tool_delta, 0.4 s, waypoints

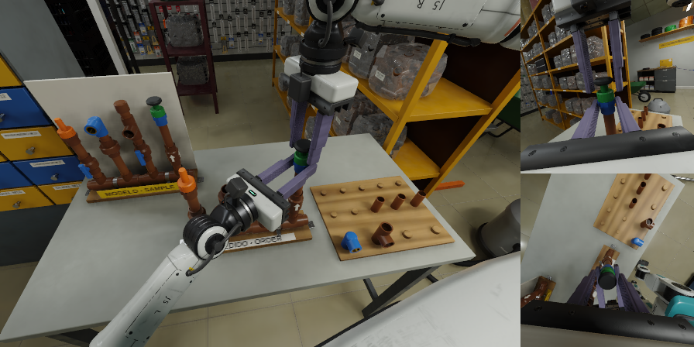R 92 298 369, -1 100 0, 48 1 -88, 53. L 95 342 371, 72 0 69, 69 -1 -72, 38. Base. Head -24 45. Camera 606, 0 71 71, 100 0 0

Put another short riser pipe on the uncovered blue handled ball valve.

R500499501500500500507 L500499500501500500524 B500500500 E501500
